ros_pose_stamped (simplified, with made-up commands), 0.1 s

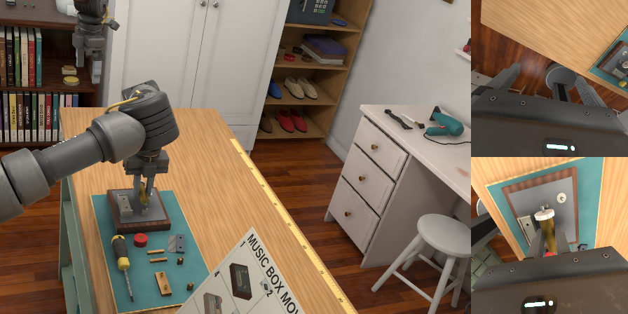R 559 -51 87, 0 0 -100, 97 -25 0, 22. L 546 319 278, 0 0 -100, 0 -100 0, 110. Base. Camera -24 -1012 910, 59 63 -51, 79 -58 20
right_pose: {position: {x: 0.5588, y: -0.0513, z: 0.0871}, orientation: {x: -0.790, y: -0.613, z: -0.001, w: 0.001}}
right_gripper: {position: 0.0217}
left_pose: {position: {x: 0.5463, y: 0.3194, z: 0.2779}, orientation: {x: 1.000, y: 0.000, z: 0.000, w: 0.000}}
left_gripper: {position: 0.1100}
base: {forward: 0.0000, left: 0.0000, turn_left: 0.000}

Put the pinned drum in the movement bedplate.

right_pose: {position: {x: 0.5594, y: -0.0513, z: 0.0762}, orientation: {x: -0.790, y: -0.613, z: -0.001, w: 0.001}}
right_gripper: {position: 0.0119}
base: {forward: 0.0001, left: 0.0000, turn_left: 0.000}
